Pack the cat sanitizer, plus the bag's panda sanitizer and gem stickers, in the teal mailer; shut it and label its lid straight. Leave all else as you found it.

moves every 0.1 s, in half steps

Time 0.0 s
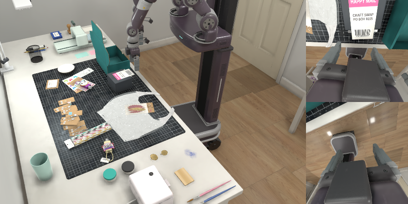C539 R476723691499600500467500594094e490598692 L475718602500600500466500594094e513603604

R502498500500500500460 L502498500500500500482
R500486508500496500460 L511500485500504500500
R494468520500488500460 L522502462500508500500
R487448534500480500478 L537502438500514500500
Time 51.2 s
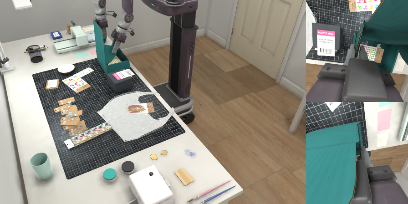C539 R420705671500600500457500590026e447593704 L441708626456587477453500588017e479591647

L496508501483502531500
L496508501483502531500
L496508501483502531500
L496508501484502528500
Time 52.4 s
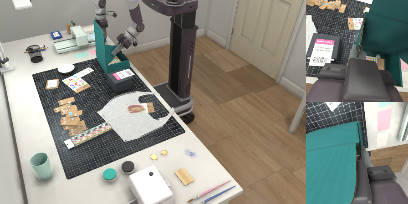C539 R420705671500600500456500590026e447593704 L439711625430561462452500588007e477607647

R514510509483498514500 L510506506492500518500
R519514510479498517500 L514510509489500521500
R519514510477498518500 L514510509487500522500
R517514510477498518500 L514512509487500524500
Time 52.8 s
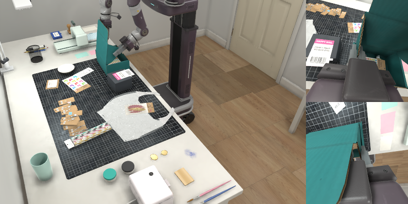C539 R423708672489598486455508589026e450590706 L441713626422548458452499588007e477618647

R515514511479498517500 L512512507487500524500
R514516509479498517500 L512512507489500521500
R514516509479496517500 L512514507489500523500
R514518509477496518500 L512514507489500523500
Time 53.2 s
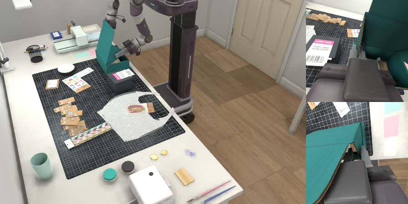C539 R426712674477593471452515586026e451592707 L443716627416530455452498588007e479632647

R514518507477496518500 L512514505489500523500
R512516505479494517500 L510514506489500521500
R510514506483494514500 L510512506490500519500
R507508504490498509500 L505506505495500512500
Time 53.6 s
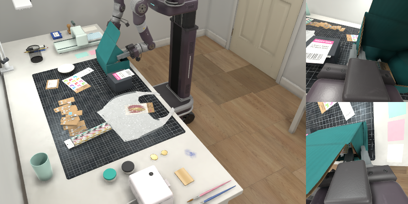C539 R428715675468584457446521582026e452598706 L445719628412512453453498588007e483646649

R503502503495500503500
hold
hold
R509476512500500500508
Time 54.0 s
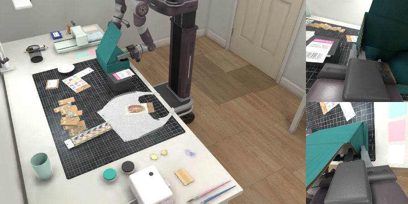C539 R428716675467583455446522581026e452600706 L445719628412510453453498588007e483647649

R520450524500498500528
R535426525503488505500 L502500501
R545414516507476511500
R554414493510456518500
